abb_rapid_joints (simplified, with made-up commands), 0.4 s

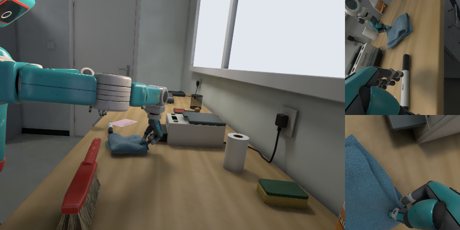R joints 92 40 -94 61 91 -84 50, 410 -206 32, -53 31 -79, 69 -39 -62, 0, tips 11 25 83, 11 36 83, 4 29 42, -7 28 37, -14 27 34. L joints 85 32 -73 52 111 -79 -69, 440 125 63, 0 0 -100, -9 100 0, 63, tips 10 8 81, 14 -68 82, 3 -70 83, -9 -70 81, -18 -67 68. Torso joints 325. Camera -61 -677 287, 77 60 -22, 63 -77 9
T_ROB_R: MoveAbsJ [92.1,40.4,-93.7,60.8,91.4,-83.7,49.9], v10, fine, tool0;
T_ROB_R: g_MoveTo 0.0;
T_ROB_R: Set_thumb [10.6,24.5,83.2];
T_ROB_R: Set_index [10.8,36.0,83.5];
T_ROB_R: Set_middle [4.3,29.3,42.0];
T_ROB_R: Set_ring [-6.5,27.9,36.9];
T_ROB_R: Set_little [-14.4,27.3,33.8];
T_ROB_L: MoveAbsJ [85.3,31.8,-73.4,51.9,110.7,-78.6,-69.2], v10, fine, tool0;
T_ROB_L: g_MoveTo 63.4;
T_ROB_L: Set_thumb [9.9,8.0,81.2];
T_ROB_L: Set_index [14.0,-68.3,82.5];
T_ROB_L: Set_middle [2.8,-69.8,82.6];
T_ROB_L: Set_ring [-8.5,-69.9,80.5];
T_ROB_L: Set_little [-18.5,-67.1,68.2];
Set_torso [325.5];

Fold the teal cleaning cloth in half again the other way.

T_ROB_R: MoveAbsJ [92.6,41.2,-93.6,61.3,91.4,-84.3,49.7], v10, fine, tool0;
T_ROB_R: g_MoveTo 0.6;
T_ROB_R: Set_thumb [12.1,45.3,74.0];
T_ROB_R: Set_index [14.4,16.2,73.7];
T_ROB_R: Set_middle [4.3,29.3,42.5];
T_ROB_R: Set_ring [-6.6,28.4,36.8];
T_ROB_R: Set_little [-13.9,26.7,33.7];
T_ROB_L: Set_thumb [10.0,7.4,81.3];
T_ROB_L: Set_index [13.9,-69.7,82.5];
T_ROB_L: Set_middle [2.8,-69.9,82.6];
T_ROB_L: Set_ring [-8.5,-70.2,80.4];
T_ROB_L: Set_little [-18.4,-67.2,68.1];
